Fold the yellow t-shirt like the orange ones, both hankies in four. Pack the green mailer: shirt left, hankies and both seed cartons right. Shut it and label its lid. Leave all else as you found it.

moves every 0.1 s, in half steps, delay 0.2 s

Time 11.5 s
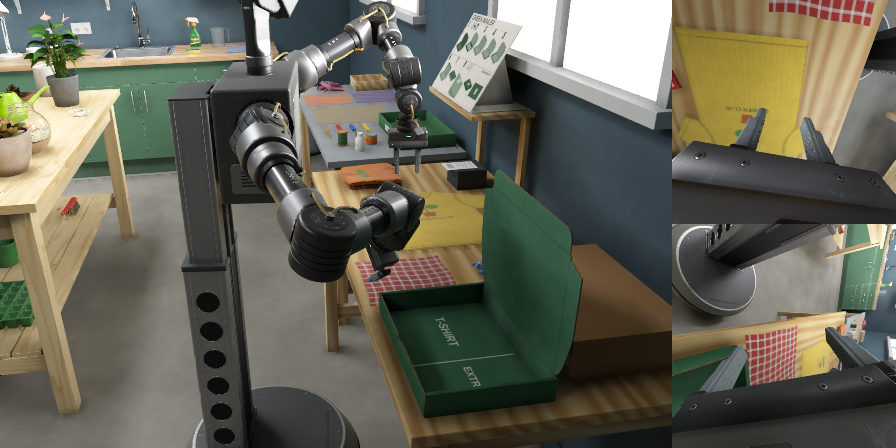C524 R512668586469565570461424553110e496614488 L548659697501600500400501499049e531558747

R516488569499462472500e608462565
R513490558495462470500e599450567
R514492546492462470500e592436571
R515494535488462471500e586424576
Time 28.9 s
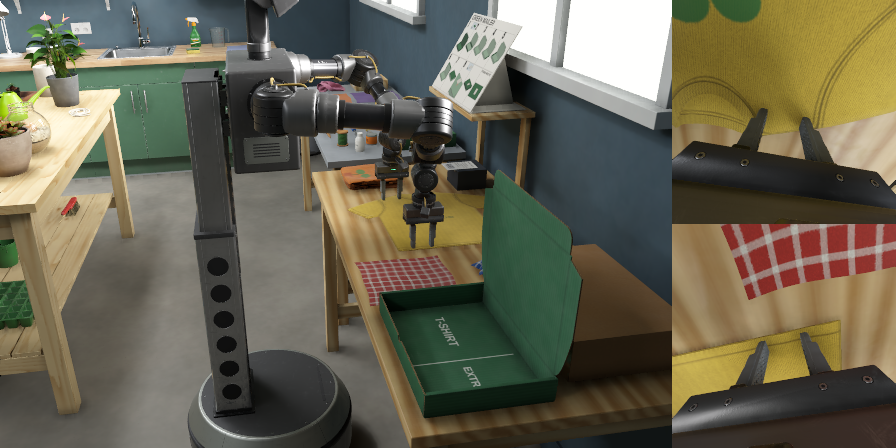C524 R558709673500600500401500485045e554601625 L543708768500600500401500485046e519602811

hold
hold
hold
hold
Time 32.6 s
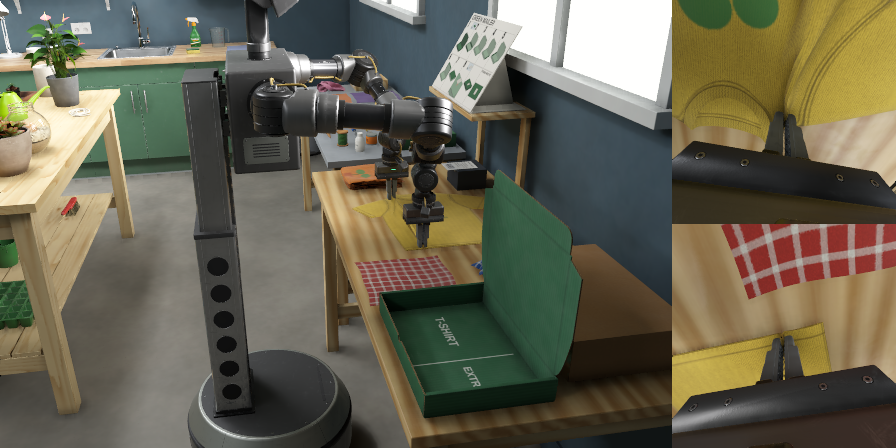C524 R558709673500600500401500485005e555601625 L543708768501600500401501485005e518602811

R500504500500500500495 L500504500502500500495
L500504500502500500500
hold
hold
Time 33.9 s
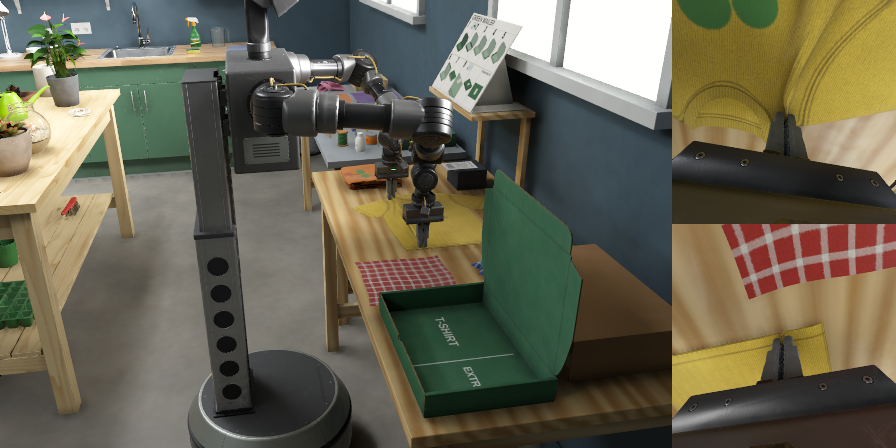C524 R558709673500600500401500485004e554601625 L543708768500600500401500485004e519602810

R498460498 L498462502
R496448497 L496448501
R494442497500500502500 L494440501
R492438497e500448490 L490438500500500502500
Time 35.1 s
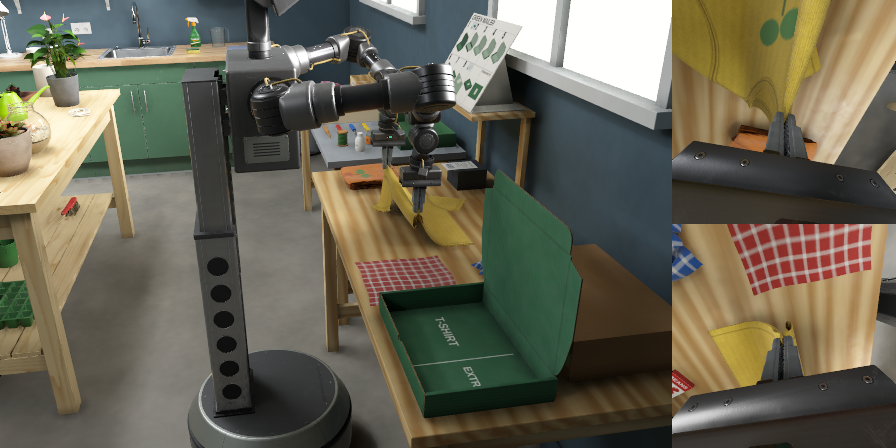C524 R553677672495600500401495484004e553576618 L538677768495600499401495485004e514579816

R490456499499500504500 L488456498501500504500
R492468497 L492468499
R494476499 L494476499499500504500
R496488499
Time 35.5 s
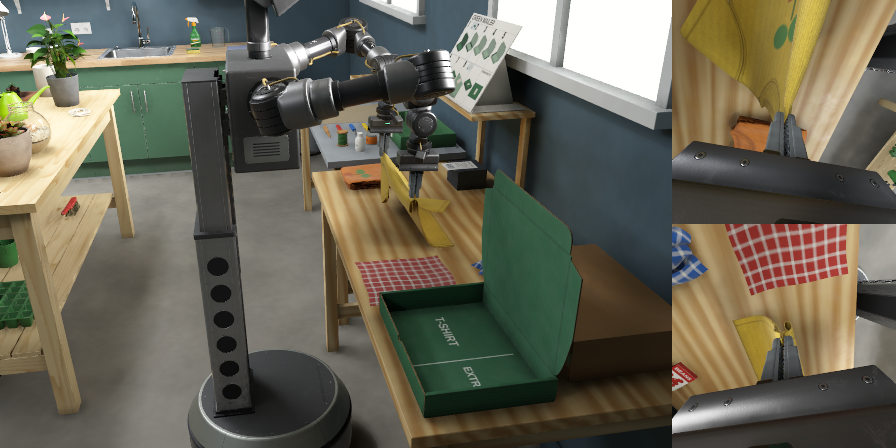C524 R550666671492600499401492485004e551570616 L535667768493600499401492485004e512573817

hold
L500500502
hold
hold
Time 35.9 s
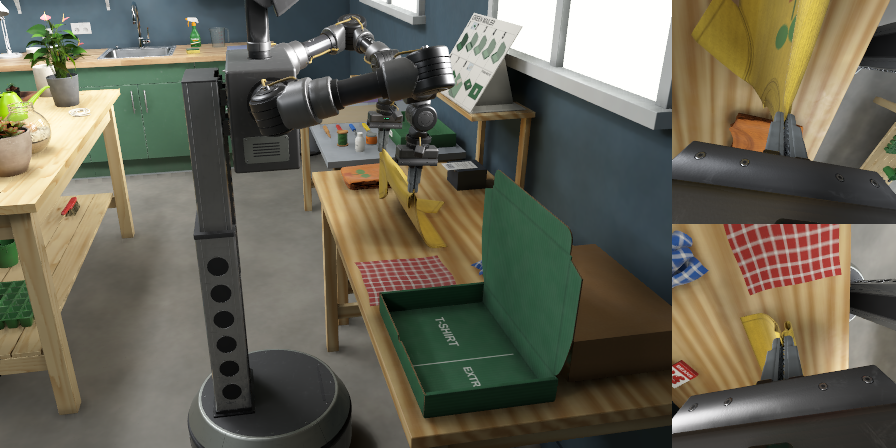C524 R549664671492600499402492485004e551569616 L534664768491600498402491485004e511572817

hold
hold
hold
R494492499500500502500 L494492499
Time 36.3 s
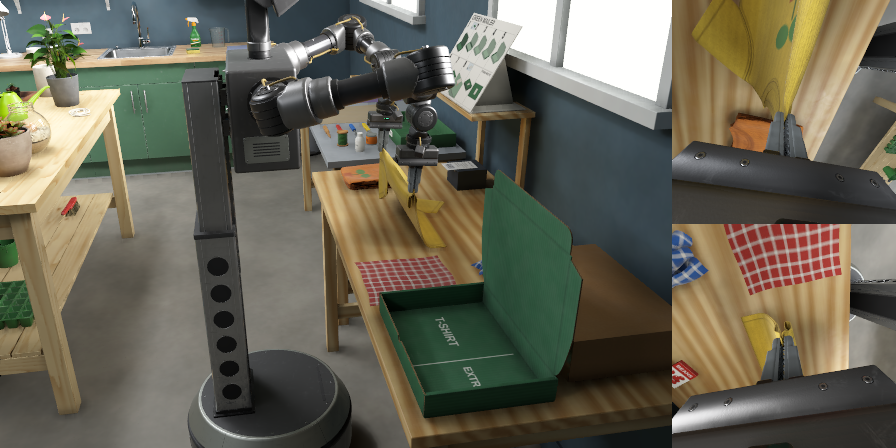C524 R550664671492600499402492485004e551569616 L535664768491600498402491485004e511572817

R488484498499500504500 L488484498500500502500
R483474495497500504500e492476499 L482474497499500504500e492474499
R477466494497500506500e490470497 L476468496499500506500e489460494
R468458495499500508500e489468492 L468458495499500508500e485450494
R464450495499500508500 L462450494501500508500e482454497
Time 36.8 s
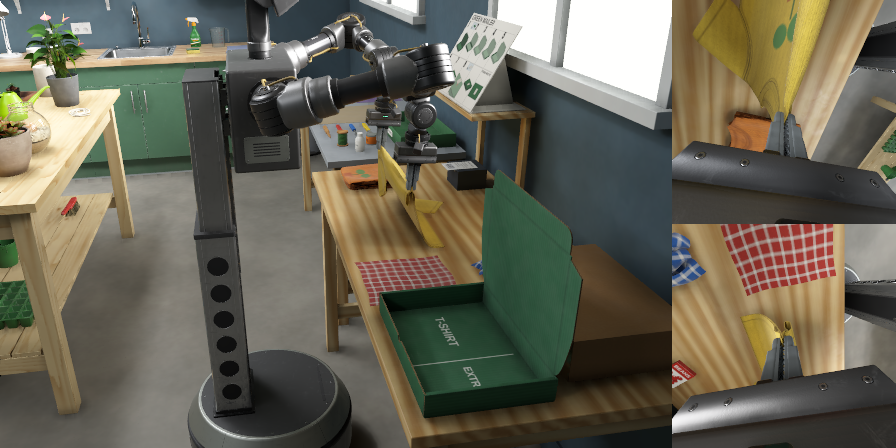C524 R547661671490599498402489485004e550565616 L532661767490599498402489485004e509567817

R462448494499500508500 L460446494499500510500e480460501
R461448492498500510500 L460448494498500510500
R460446494499500510500 L462446494499500510500
R460448494499500510500 L462448494499500510500
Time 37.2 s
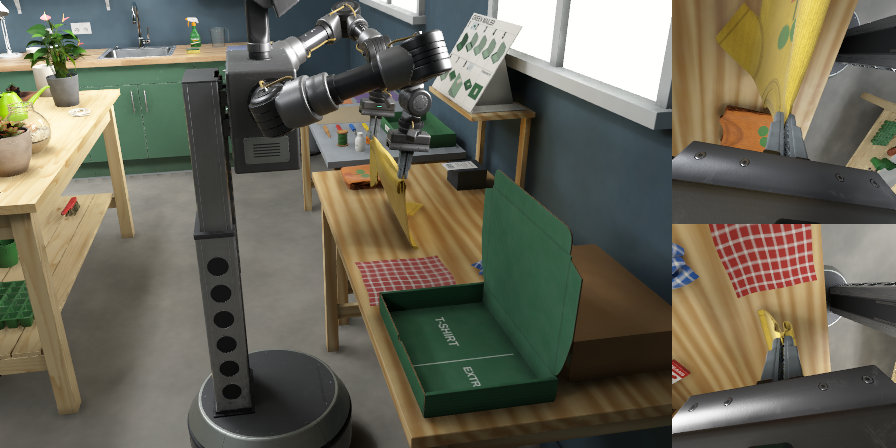C524 R540650670484599498402484485004e547558613 L525650766484599497402484485004e505559818

R460448494499500510500 L460448494499500510500e476462500
R460448494498500510500 L460448494498500510500e471448494
R459448492498500510500 L458448494500500510500e471452494
R457450491498500512500 L458450494498500510500e470464499
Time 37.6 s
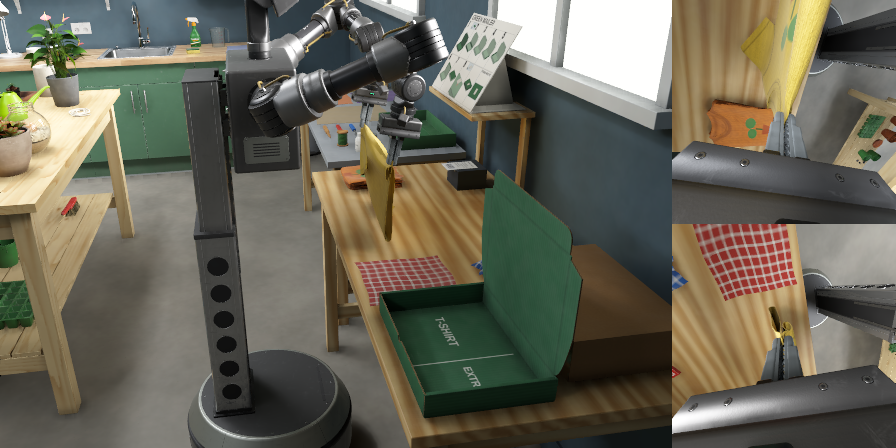C524 R532640668478598497404478485004e543552610 L517640765478598496404478485004e500550818

R456450493496500512500 L456450493498500512500
R458452494496500512500 L458452494498500512500
R462458494499500510500 L462458496499500510500
R468466495499500508500 L468466495499500508500
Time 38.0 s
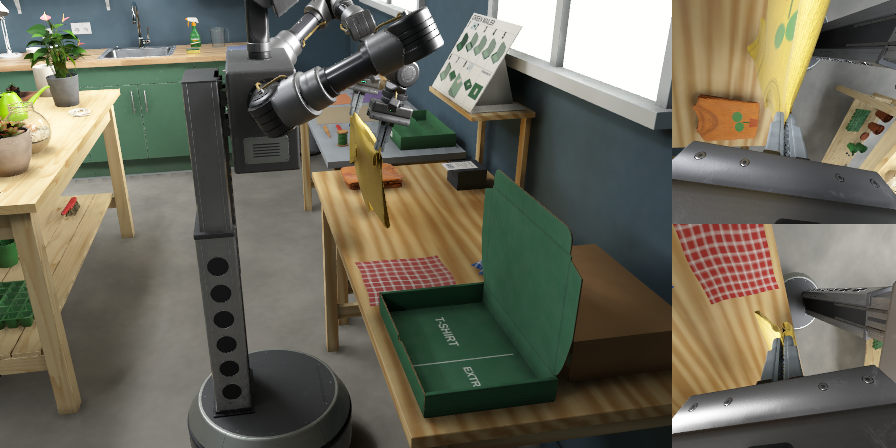C524 R523629667472596495405471486004e540546608 L508629764472596495405471485004e494544818

R476474496499500506500 L475474494499500506500
R484482496 L482480497499500504500
R490490498499500504500 L492490501499500504500
R496496499
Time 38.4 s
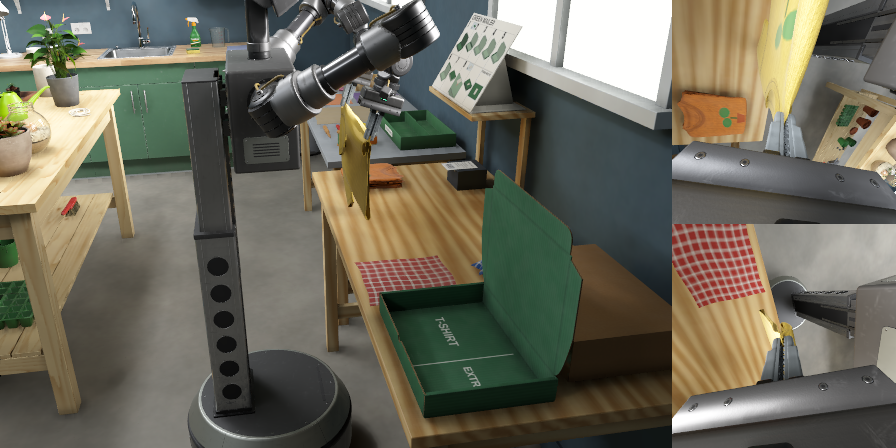C524 R517622666467594495407467486004e538544606 L502622763468594495407467486004e490541819

hold
hold
hold
hold
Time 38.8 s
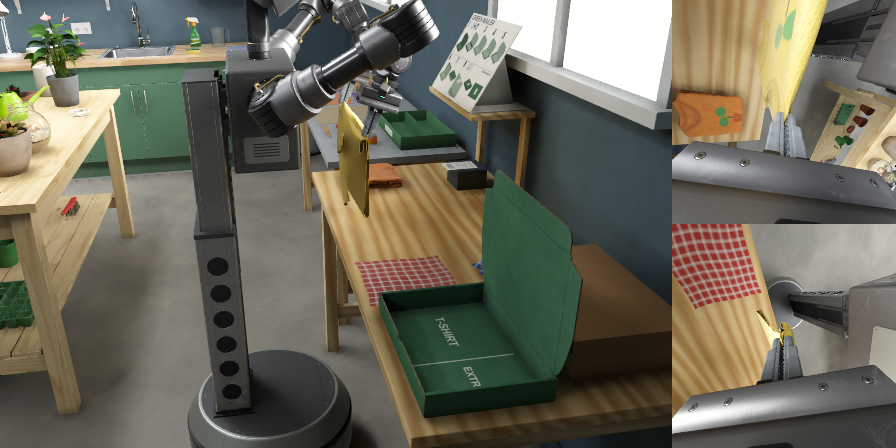C524 R516622666466594495407466486004e538544606 L501622763466594494407466486004e490541819

hold
hold
L500500500
hold
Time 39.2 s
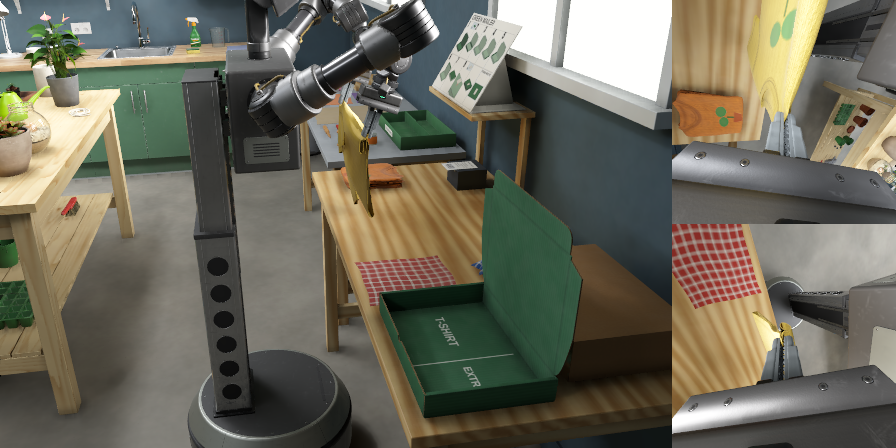C524 R516622666466594495407466486004e538544606 L501622763466594494407466486004e490541819

hold
R504504499 L504504499
R512508500500500498500 L510508500500500498500
R520514499 L518514499
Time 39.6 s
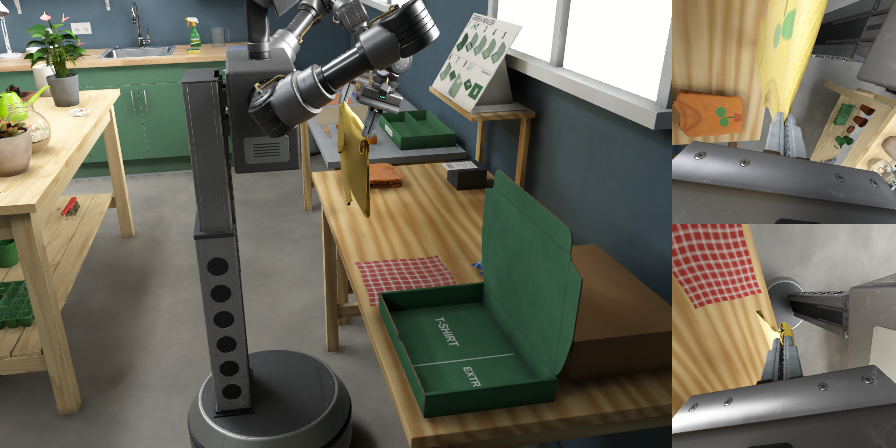C524 R516622666466594495407466486004e538544606 L501622763466594494407466486004e490541819

R527520498500500498500 L527518498502500498500
R533526497501498496500 L533526499503500496500
R539530498501500494500e507508507 L538530500501500496500
R538532500501500494500 L538532500501500494500
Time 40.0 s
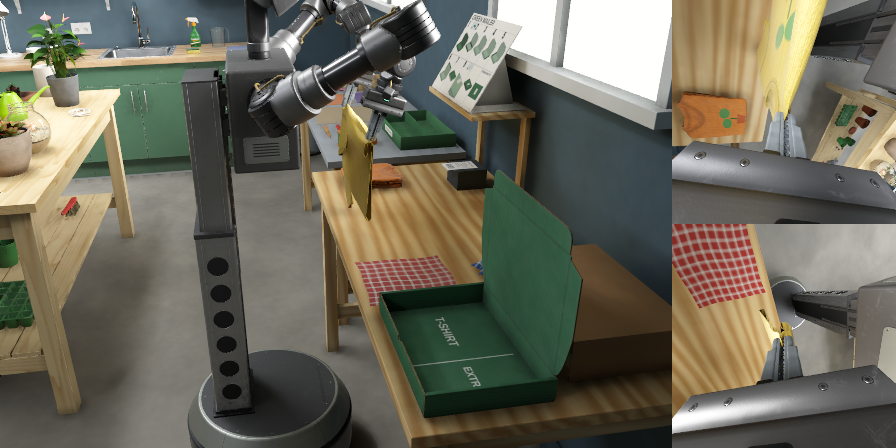C524 R521625666467594495407467486004e539546606 L506625762468594495407467485004e494543817

R536532503 L538532504501500494500
R536534503501500494500 L536534505501500494500
R538534506501500494500 L536536505501500494500e520516491
R538536506501500494500 L538536506501500494500e520514489
